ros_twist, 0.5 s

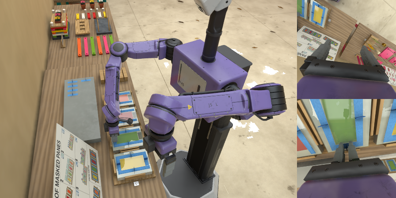R 502 -108 16, 0 0 -100, 28 96 0, 17. L 521 334 423, 0 0 -100, 0 100 0, 94. Base. Camera 765 673 1054, -38 -63 -68, -87 49 2

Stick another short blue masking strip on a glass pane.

right_twist: {linear: {x: -0.002, y: -0.008, z: 0.046}, angular: {x: 0.00, y: 0.00, z: 0.02}}
right_gripper: {position: 0.018}
left_twist: {linear: {x: 0.000, y: 0.000, z: 0.000}, angular: {x: 0.00, y: 0.00, z: 0.00}}
left_gripper: {position: 0.094}
cmd_vel: {linear: {x: 0.000, y: 0.000}, angular: {z: 0.000}}
